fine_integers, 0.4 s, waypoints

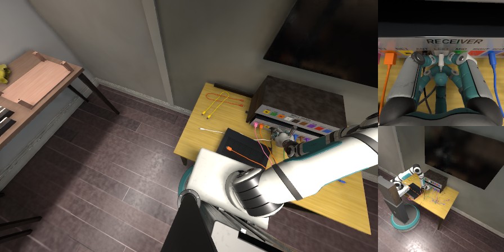R 523 -251 812, 71 2 -70, -55 -61 -58, 19, tips 0 -22 147, 21 -6 147, 5 8 143, 12 -17 93, -8 -2 143. Base. Camera -4 207 1638, 39 16 -91, 37 -93 0
52324,-25076,81190,-23392,11469,-9716,1873,0,-2226,14677,2141,-648,14666,473,759,14316,1218,-1697,9308,-849,-225,14280,0,0,0

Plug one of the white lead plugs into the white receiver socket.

53925,-25170,81734,-23383,11417,-9788,1752,0,-2285,14635,2125,-655,14669,-431,-548,13304,1204,-1667,9361,615,366,13245,17,2,4
